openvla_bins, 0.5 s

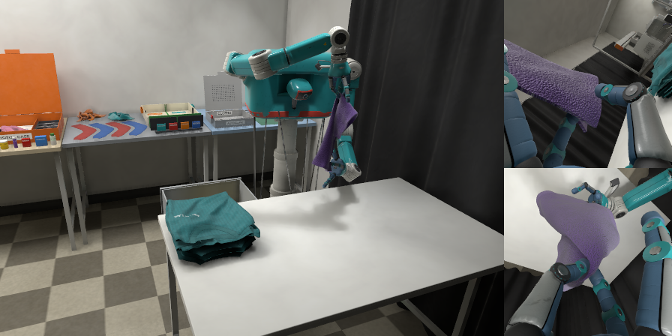R 341 -283 1432, 14 88 46, 98 -20 8, 1, tips 0 -6 125, 76 0 122, 0 8 126, -76 0 122. L 312 -18 1571, -69 -18 -70, -71 -2 71, 24, tips 0 19 122, 96 0 108, 0 -18 122, -94 0 110. Base. Camera 1615, 3 -92 -39

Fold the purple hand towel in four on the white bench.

128 128 128 128 128 128 0 128 128 128 128 128 128 128 128 128 128 128 128 128 128 128 128 128 128 23 128 125 128 127 128 129 128 132 127 129 128 129 128 128 128
